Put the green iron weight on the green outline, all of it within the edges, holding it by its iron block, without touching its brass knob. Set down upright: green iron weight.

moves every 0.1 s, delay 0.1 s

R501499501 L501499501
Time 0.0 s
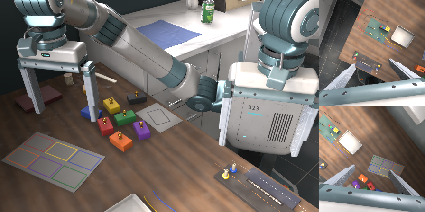C535 R446599387500600500403500524128e461571461 L549600359500600500403500524128e622553399

hold
R501499501
Re498499500 L502500501e500497498
Le501494498
Re495496502 Le502491498
Re495495502 Le501491497
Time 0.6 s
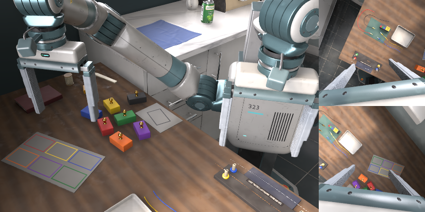C535 R446599387500600500403500524128e460571461 L549600359500600500403500524128e622552399

Re494494503 Le501489497
Re493493503 Le502487497
Re492492504 Le502485496
R501500501e492492504 Le502484496
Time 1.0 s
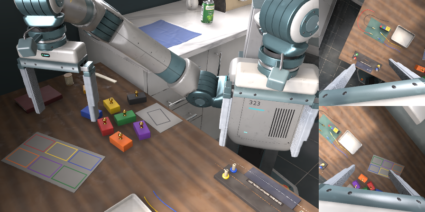C535 R446599387500600500403500524128e458569463 L549600359500600500403500524128e623548398

Re492491504 L501500501e502483496
Re491490504 Le502481496
R502499501e490489505 Le502479495
Re490488505 Le502478494
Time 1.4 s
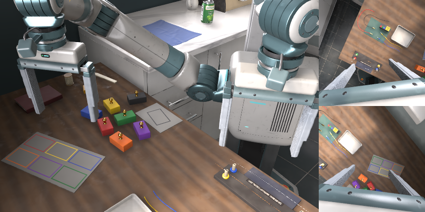C535 R446600387500600500403500524128e455565465 L549601359500600500403500524128e625541398

Re490487505 Le501478494
Re490487504 Le500478494
Re491487504 Le500478494
Re491488503 Le499478494
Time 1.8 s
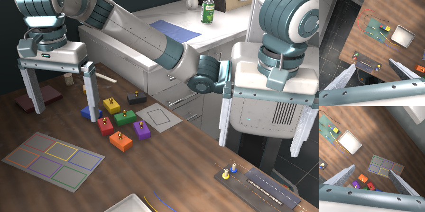C535 R446600387500600500403500524128e452560467 L549601359500600500403500524128e626533396

Re491488503 Le499479494
Re491488503 Le498479493
Re492487503 Le498479493
Re492487502 Le497479493
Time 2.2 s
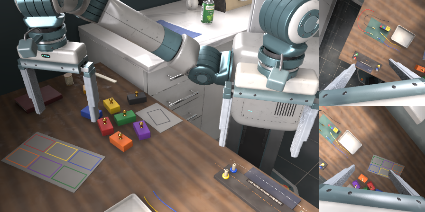C535 R446600387500600500403500524128e449556469 L549601359500600500403500524128e627525394

Re492487502 Le497479493
Re492487502 Le496479493
Re493486502 Le495479493
Re493486501 Le495480493
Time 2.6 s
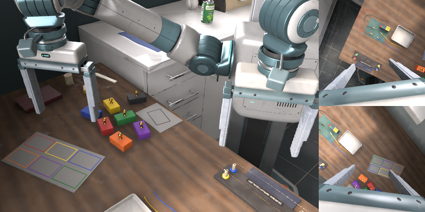C535 R446600387500600500403500524128e446551470 L549601359500600500403500524128e626517393

Re493486501 L501499501e495481493
Re494487501 Le495481493
R501498501e494487501 Le494481493
Re494486500 Le493481493
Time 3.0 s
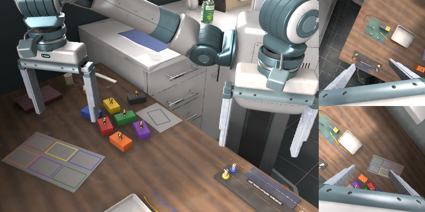C535 R446600387500600500403500524128e444546471 L549601359500600500403500524128e625509391

Re494486500 Le493481493
Re495485500 Le493482493
Re496487500 Le493484494
Re496489499 Le494487494
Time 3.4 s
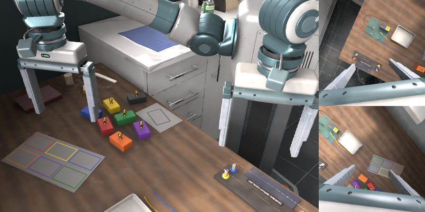C535 R446600387500600500403500524128e442541472 L549601359500600500403500524128e623502389

Re497491499 Le494490495
Re498492499 L501498501e495492495
Re498493499 Le495493496
R502497501
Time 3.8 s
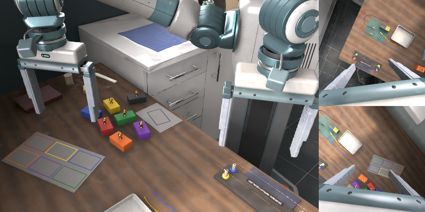C535 R446600387500600500403500524128e441538472 L549601359500600500403500524128e622498387

Re499496498 Le496496497
hold
hold
hold
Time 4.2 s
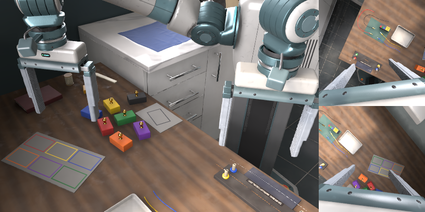C535 R446599387500600500403500524128e440536472 L549600359500600500403500524128e621495387

hold
R502507511501501500500e493516505
R503516522502504500500e488531513
R504526537505510498500e484547518
R506531546507515497490e485555521
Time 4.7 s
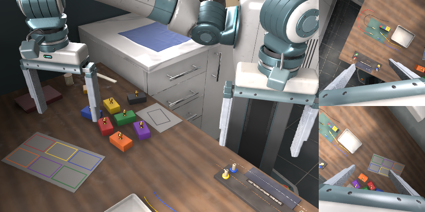C535 R446602390500600501403500525128e438540474 L549600359500600500403500524128e621495386

R509532551510519496500e487557523
R512532553510520496486e491556524
R514530553511521495500e495548527
R516529554510521494486
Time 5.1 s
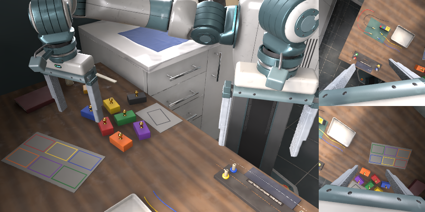C535 R449613406505599510410500544104e434560483 L549600359500600500403500524128e621495386

R518528553510521493500
R520527553510521492487
R522527552509521491500e507536540
R523526552509521491486e511531544
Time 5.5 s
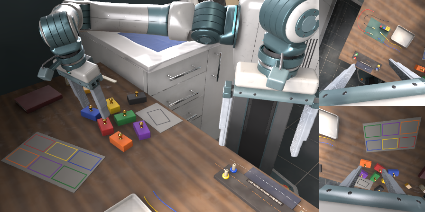C535 R454624425517597519425500566077e434576495 L549600359500600500403500524128e621495386

R525526553508521491500e515524548
R526525553508521491497e519519555
R526522548506519491500e521509553
R524520543505516492500e521501549
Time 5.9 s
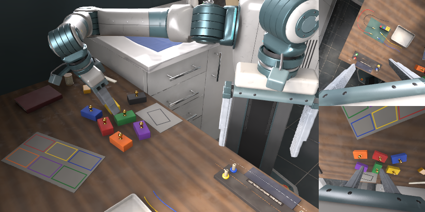C535 R462633443532592521444500583060e439586512 L549600359500600500403500524128e621496386

R520517534503511495500e518495539
R514512524502506497500e512491525 L501499500
R508506513
hold
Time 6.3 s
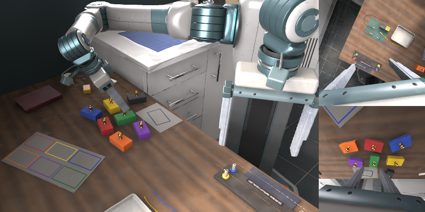C535 R469640455542589519457500590060e445586527 L549600359500600500403500524128e621495386

R502500502
R501499501
hold
hold
hold
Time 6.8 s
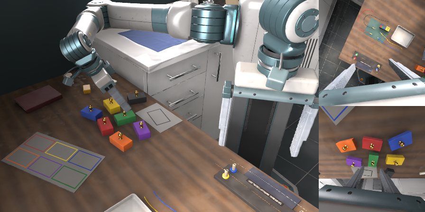C535 R470641457543588520458500591060e446585528 L549600359500600500403500524128e621495386

R502498501
hold
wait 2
R501510501
R502522501
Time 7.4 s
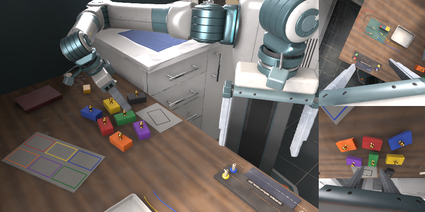C535 R470641457542588520457500591060e446585528 L549600359500600500403500524128e621495386

R502531502
R501532501
R501527501
R501521501
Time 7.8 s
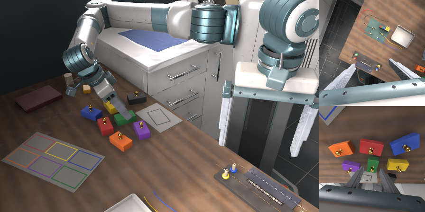C535 R470650457543588520457500591060e446584528 L549600359500600500403500524128e621495386

R501512500
hold
hold
R501499501500499501462
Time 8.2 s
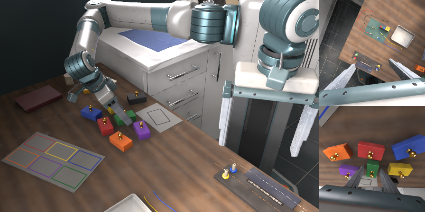C535 R470656457543588520457500591060e446584528 L549600359500600500403500524128e621495386

Re500505499
hold
R501499501500500500500
hold
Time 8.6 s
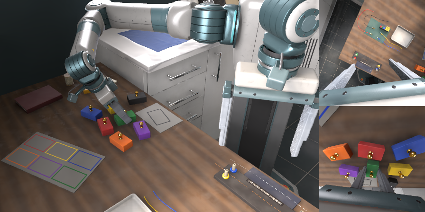C535 R470656457542588520457500590040e446585528 L549600359500600500403500524128e621495386

hold
R501487501
R501475500
R499461496500501500500
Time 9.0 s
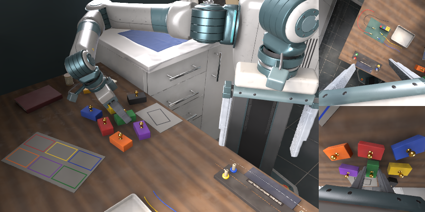C535 R470654457542588520457500590040e446585528 L549600359500600500403500524128e621495386

R496454490500503500500
R490457478500508500500
R484465466500513500500
R478477454500518500500e485496470
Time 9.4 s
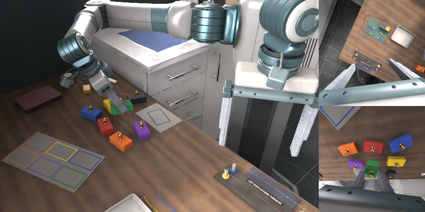C535 R469641454542589518460500592040e445584526 L549600359500600500403500524128e621495386

R474486447500521500500
R472492443500522500500
R471496443500522500500
R471498442499523500500
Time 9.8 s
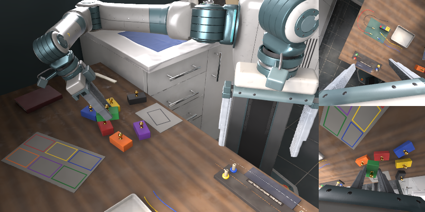C535 R458636434547588507486499599040e440581515 L549600359500600500403500524128e621495386

R471499442499523501500
R470501442499523501500
R470504443499523501500
R470511444499523501500
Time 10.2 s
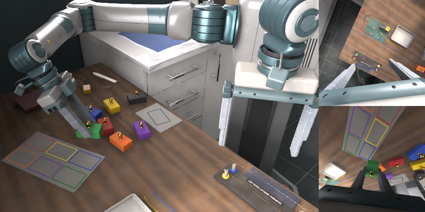C535 R448636413547588494513499599040e435578502 L549600359500600500403500524128e621495386

R472517448499522501500
R477524457500519501500
R482528467500516501500
R488527479500510501500
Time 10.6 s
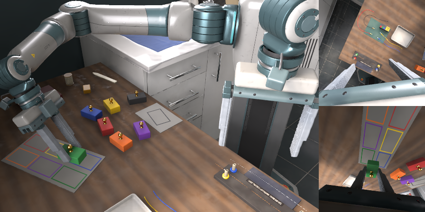C535 R438643396544588483537499593040e433576490 L549600359500600500403500524128e621495386

R493522489499506501500
R497513496
hold
R501499501
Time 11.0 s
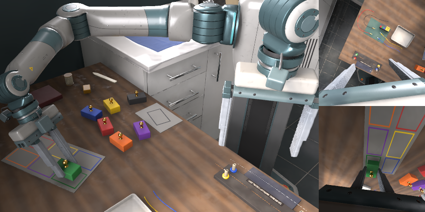C535 R436651391542588479544500590040e433577486 L549600359500600500403500524128e621495386

hold
hold
R502501500
R502505500500499500500
R502508500
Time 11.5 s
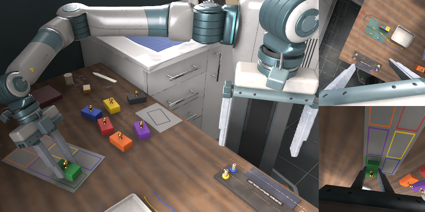C535 R436652391542589479544500590040e433577486 L549600359500600500403500524128e621495386

R501507501
R501504501
R501502501
R501500501
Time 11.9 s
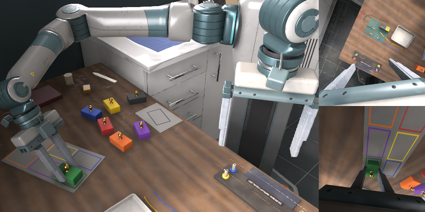C535 R436655391542589480543500590040e433578485 L549600359500600500403500524128e621495386

hold
hold
R501497501
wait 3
R501499500500500500536
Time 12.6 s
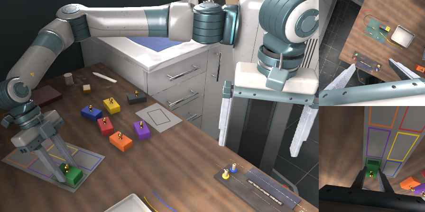C535 R436655391542588480543500590040e433578485 L549600359500600500403500524128e621495386

hold
hold
R501499501
R501498501
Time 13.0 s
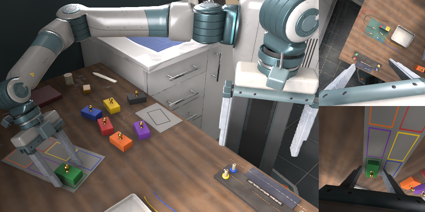C535 R436655391542588480543500590076e432578484 L549600359500600500403500524128e621495386

R501491501
R501481501
R502467501
R502455502
R502449501
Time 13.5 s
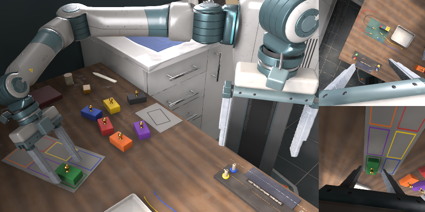C535 R436650391542588480544500590076e433577485 L549600359500600500403500524128e621495386

R501449501
R501458500
R501468500
R501480501
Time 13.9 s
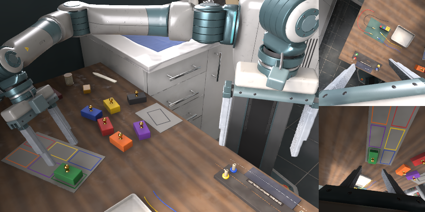C535 R436633391542588479544500590076e433575487 L549600359500600500403500524128e621495386

hold
R502496501
hold
hold
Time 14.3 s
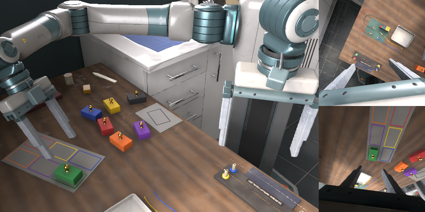C535 R436629391542588480544500590076e433575486 L549600359500600500403500524128e621495386

hold
hold
hold
hold
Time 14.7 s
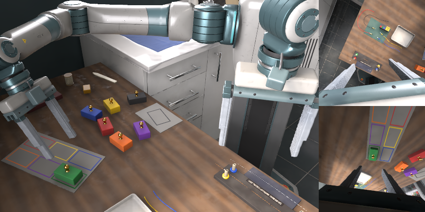C535 R436629391542588480543500590076e433575486 L549600359500600500403500524128e621495386

hold
hold
hold
hold
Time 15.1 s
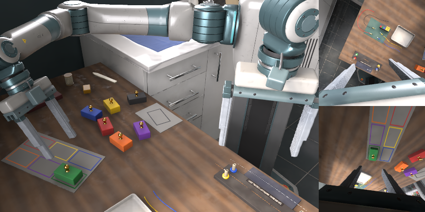C535 R436629391542588480543500590076e433575486 L549600359500600500403500524128e621495386

done
